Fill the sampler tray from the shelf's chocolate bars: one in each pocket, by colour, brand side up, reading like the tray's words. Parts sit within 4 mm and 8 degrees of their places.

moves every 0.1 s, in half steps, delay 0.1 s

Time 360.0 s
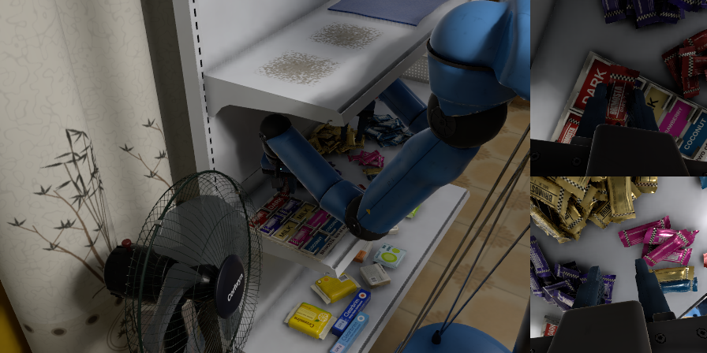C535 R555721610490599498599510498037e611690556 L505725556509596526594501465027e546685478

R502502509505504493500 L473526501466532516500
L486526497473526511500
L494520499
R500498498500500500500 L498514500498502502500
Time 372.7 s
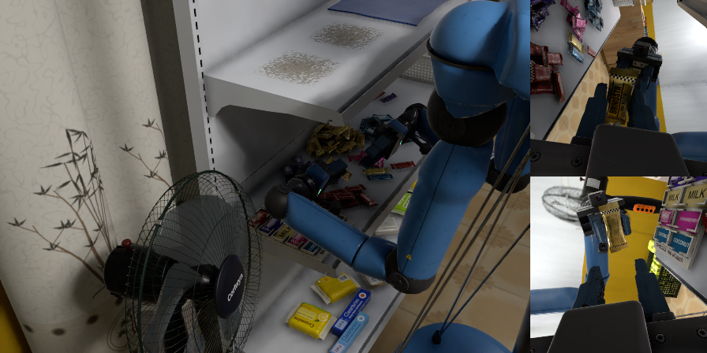C535 R557703555431513429480591536036e637697526 L539703544563519576544411486026e564697449

R505520546551502500500 L475528491494500552500
R507518546551500498500 L475528491492504551500
R507518548550498496500 L473528491488506551500
R509518549548494493500 L472528488486508548500
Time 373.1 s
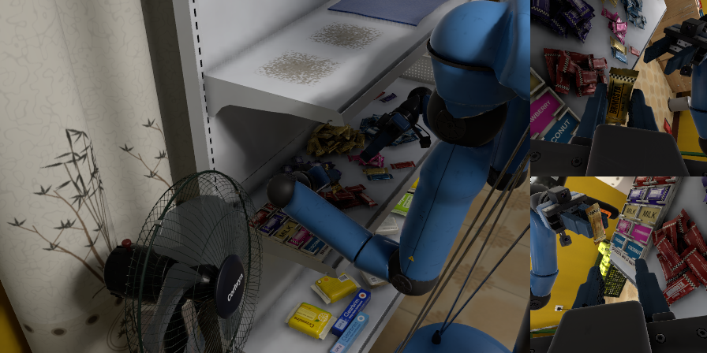C535 R559707565429538440480570568036e635698529 L533709542550545574575435489026e564697448

R509518549549492491500 L470526486485510546500
R509518549547490489500 L470524486483514545500
R511518547546488487500 L468524485481516545500
R511518549546486485500 L465526483479518543500
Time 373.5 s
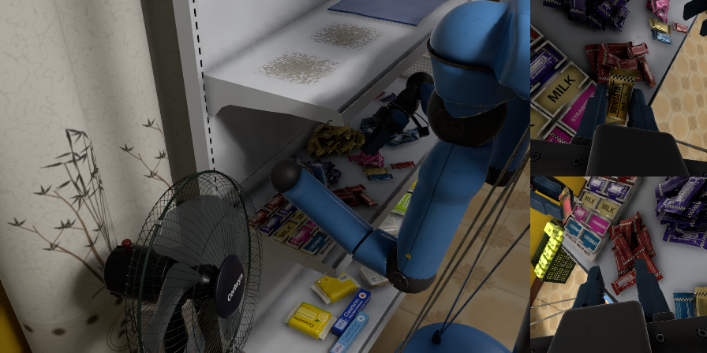C535 R561711576436562454479543588036e633697534 L527715539535568565593464488026e563696450

R512518549542484482500 L461526480476522540500
R512516549541482480500 L457526479472522537500
R512516549539480477500 L455524479471524535500
R512514549539480477500 L456522477469526531500
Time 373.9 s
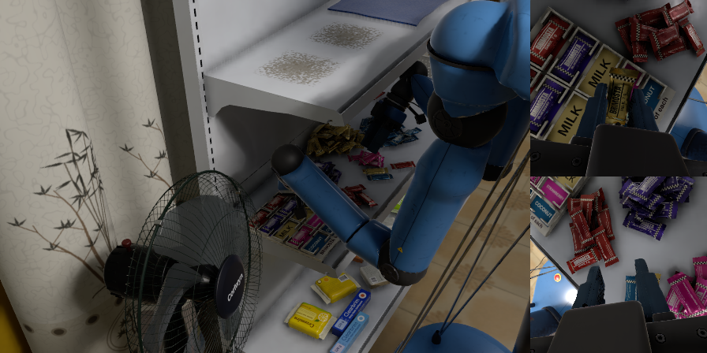C535 R563715587450582471471516594036e630697539 L518721535520586546597491476026e560695454

R513514547537482477500 L456520475468526528500
R513514547536482475500 L456518475466528526500
R515512548534480472500 L462522476463528521500
R515512548533478470500 L471530480462528517500
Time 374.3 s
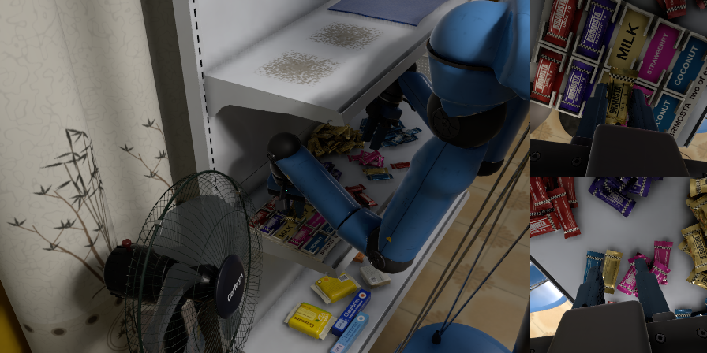C535 R566719597469595490458496591036e626696543 L508726530507597521590503457026e555693461

R512510541526478471500 L484530487471522511500
R510508533519482475500 L493522495487510505500
R508504522513488484500 L498512500
R504500509505496493500 L502504500500500500500
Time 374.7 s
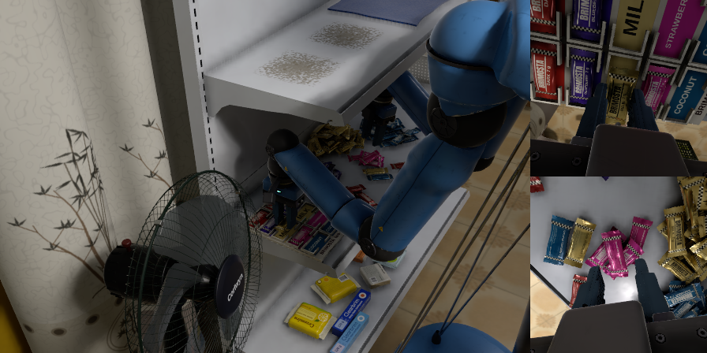C535 R569721607490599506443489581036e621695546 L504732527500600500582500443026e553691466

hold
R500500500500500500500
hold
hold
L500504500
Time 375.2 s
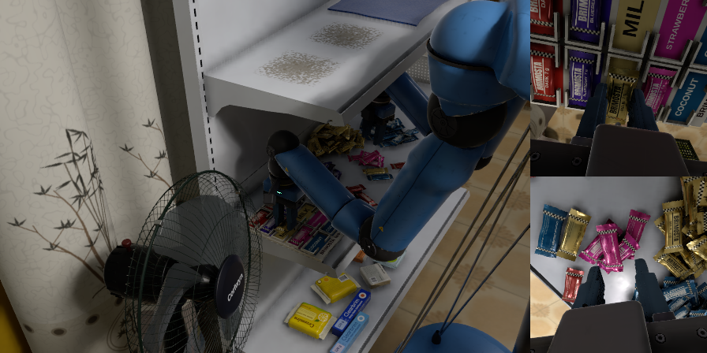C535 R569721608493599508440489580036e620695547 L504732527500600500582500443026e553691466

L500510500
L500514500
L500514500
L500512500
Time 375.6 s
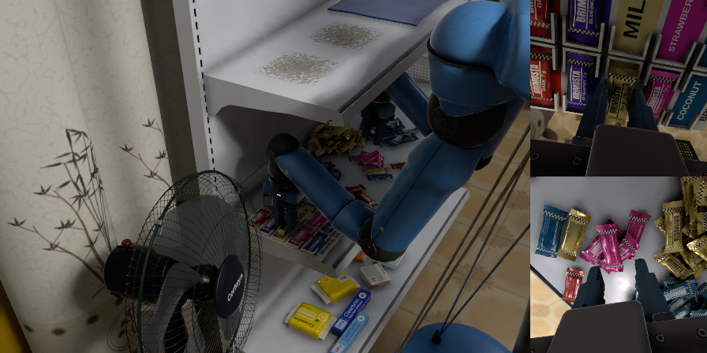C535 R569721608493599508441489580036e620695547 L504735527500600500582500443026e553691466

L500510500
L500508498
L500506498500500500510
L500504500500500500507
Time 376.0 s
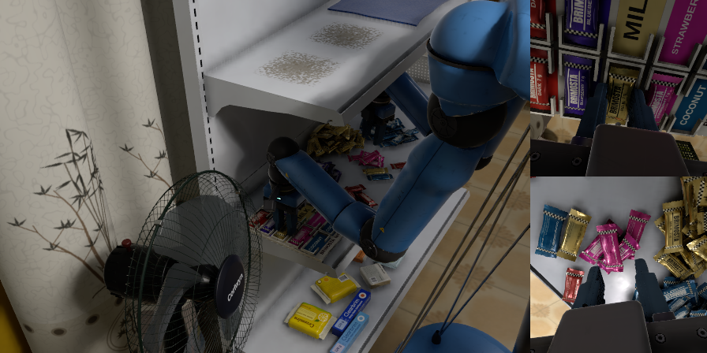C535 R569721608493599508441489580036e620695547 L504737527500600500582500443026e553692466

hold
hold
hold
hold
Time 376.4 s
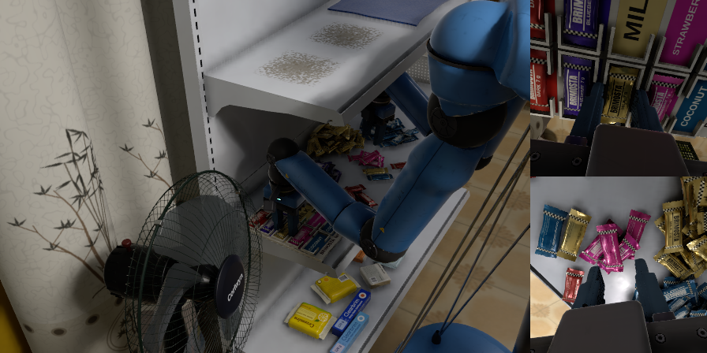C535 R569721608493599508441489580036e621695547 L504737527500600500582500443033e554692466

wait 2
R526516503516500503500 L500486500
R545532507527500507500 L502470500502500500500
R537534507523500507500 L513442505511500496500
R515530505514500503500 L531422510522500492503
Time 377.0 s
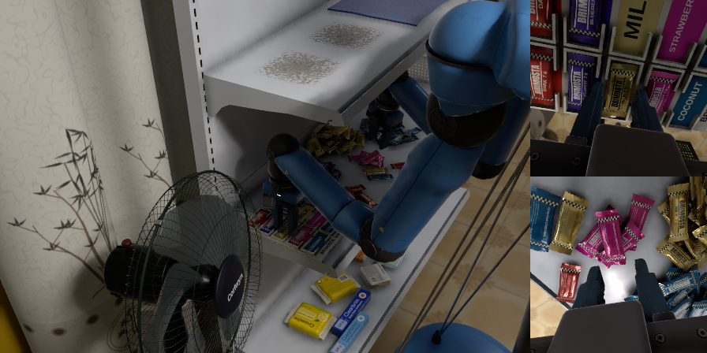C535 R575726609490597520441478578036e627696540 L505733527500600502582501443033e553692466

R504520503 L559438520527500489500
L588466528527500489500
L604478531527500489500
L604480531527500489500
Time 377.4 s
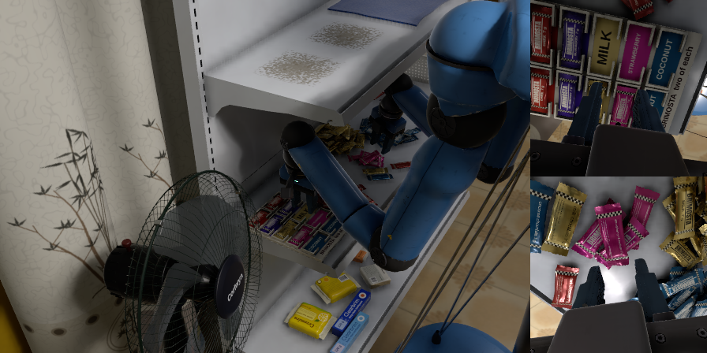C535 R576729610489597524441474577036e630697536 L519721532507597521583506444036e558694461

L589482524522500490500
L568488518518500493500
L538494512511500496500
hold
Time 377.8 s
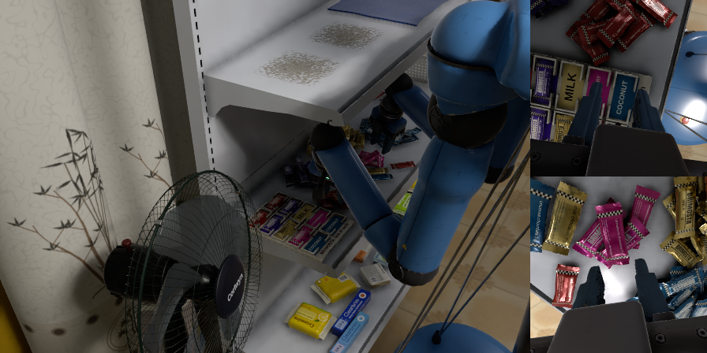C535 R576729609489596524441474577036e630697536 L536718537512593536583510446036e566696454

hold
hold
R499514504502502500500
R496528507
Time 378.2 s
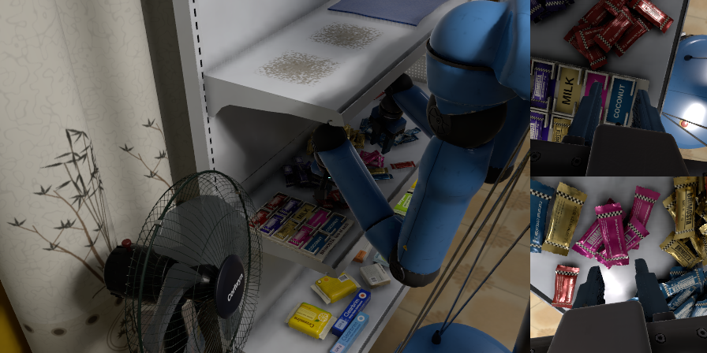C535 R576730610489596524441474577036e630697536 L537718537513592536583510446036e566696453

R496528507502500502500
R499520506
R499514504
R500512502
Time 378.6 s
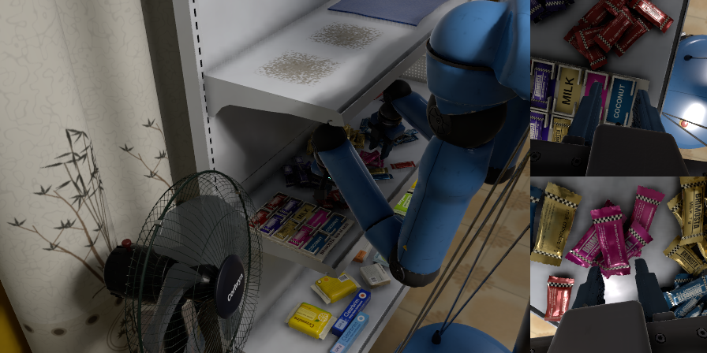C535 R576735611488596525442473577036e630697535 L537718537513592536583510446036e566696453

R500506502
hold
hold
R500500500500500500484
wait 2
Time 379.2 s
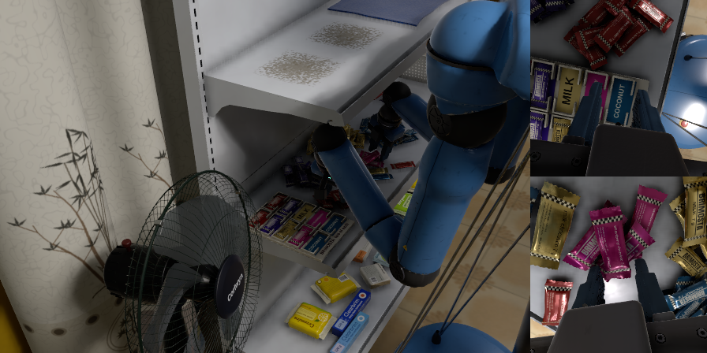C535 R576737611488596525442473577036e630697535 L537718537513592536583510446036e566696453

hold
hold
hold
hold
R500498500500500500490
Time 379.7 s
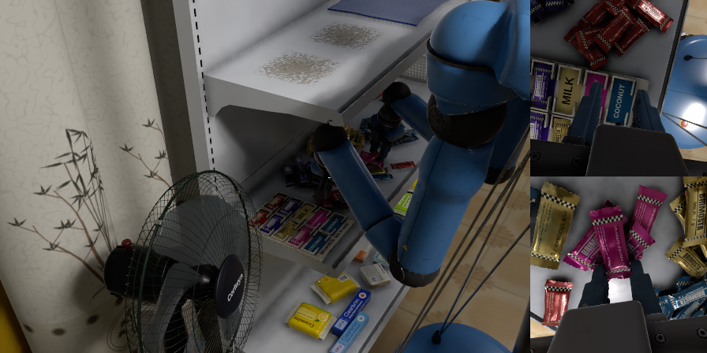C535 R576737611488596525442473577027e630697535 L537718537513592536583510446036e566696453

hold
hold
hold
R500488498
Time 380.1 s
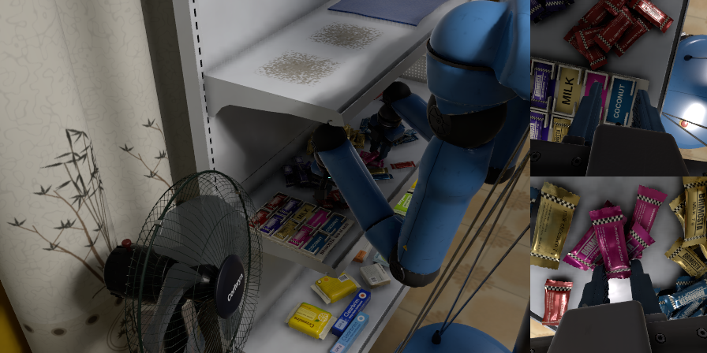C535 R576737611488596525442473577027e630697535 L537718537513592536583510446036e566696453

R501476496500502502500
R499464496491510513500
R495456495483518525500
R490454488477522532500
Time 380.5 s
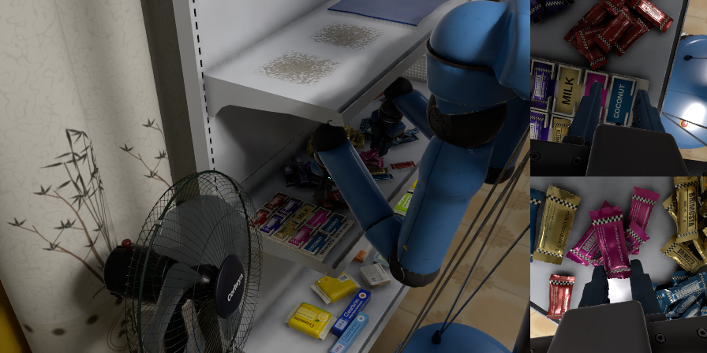C535 R575732611485596523446473579027e630697536 L537718537513592536583510446036e566696453

R488458479473524533500
R484466468469524533500
R480474457467524530500
R478480449464524527500
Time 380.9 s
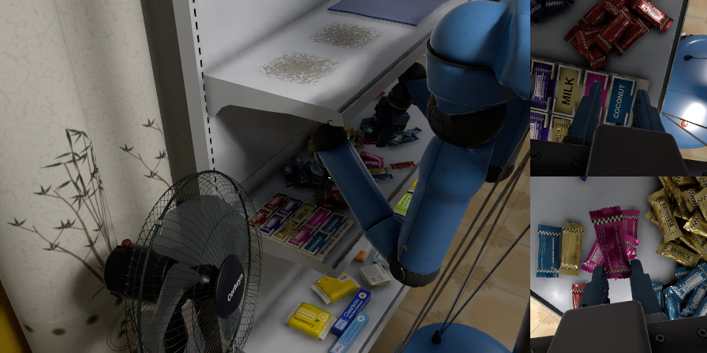C535 R573723606465593509467479592027e631697537 L537718537513592536583510446036e566696453

R478482447462524525500 L500498500502502500500
R478482447461522523500 L500494502508510500500
R478480445459520520500 L498488502516520499500
R478478447457520520500 L497484504527528499500
